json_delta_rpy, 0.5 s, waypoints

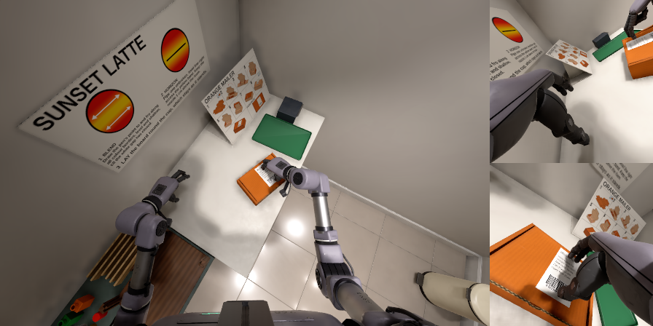R 456 -126 104, 6 5 -100, 76 64 8, 62, tips 14 9 125, 24 86 125, 5 86 125, -11 40 66, -27 38 60. L 379 261 173, 24 -9 -97, -91 33 -26, 90, tips 15 6 124, 25 -99 125, 5 -99 125, -11 -40 66, -27 -38 60. Base. Camera 216 -1 865, 36 -1 -93, -2 -100 0

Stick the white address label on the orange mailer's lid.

{"right": {"position": {"x": -43.8, "y": -35.0, "z": 81.3}, "rotation": {"roll": 4.0, "pitch": -4.7, "yaw": 0.2}, "grip": 0.66, "thumb": {"thumb_x": 0.0, "thumb_y": -1.4, "thumb_z": -0.1}, "index": {"index_x": 0.1, "index_y": 0.0, "index_z": 0.0}, "middle": {"middle_x": 0.0, "middle_y": 0.8, "middle_z": -0.5}, "ring": {"ring_x": 0.0, "ring_y": -0.7, "ring_z": 0.0}, "little": {"little_x": 0.0, "little_y": 0.0, "little_z": 0.7}}, "left": {"position": {"x": 0.2, "y": -0.4, "z": 0.0}, "grip": 0.93, "thumb": {"thumb_x": 0.1, "thumb_y": -0.1, "thumb_z": 0.0}, "index": {"index_x": 0.2, "index_y": 0.2, "index_z": 0.0}, "ring": {"ring_x": -0.2, "ring_y": 0.0, "ring_z": 0.1}, "little": {"little_x": -0.2, "little_y": 0.2, "little_z": -0.7}}, "base": {"forward": 0.1, "left": -0.1, "turn_left": 0.0}}
